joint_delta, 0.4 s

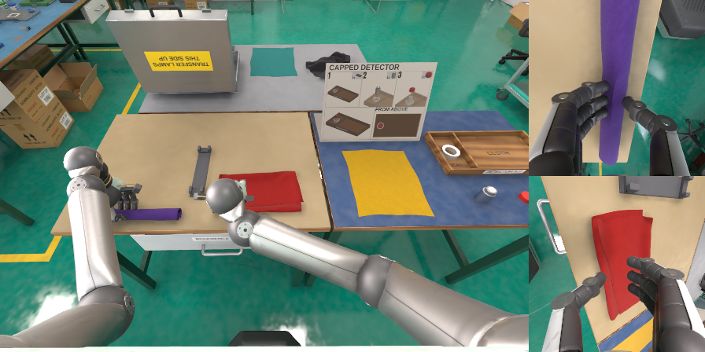R joints 31 3 -69 95 35 -92 34, 532 84 895, 52 1 -86, 86 1 52, 30, tips 0 -25 145, 23 23 147, 0 23 147, -23 23 147. L joints 19 8 24 86 -4 -107 -21, 524 445 838, -3 1 -100, -100 0 3, 19, tips 0 17 144, 23 -20 146, 0 -20 146, -23 -20 146. Torso joints 803. Base. Head 0 52. Camera 130 1 1523, 62 0 -79, 0 -100 0

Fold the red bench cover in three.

R500501500502500499500500t500500500i500500500m500500500r500500500 L501501495493501500503526t500515500i500489501m500489501r500487500 B500500500
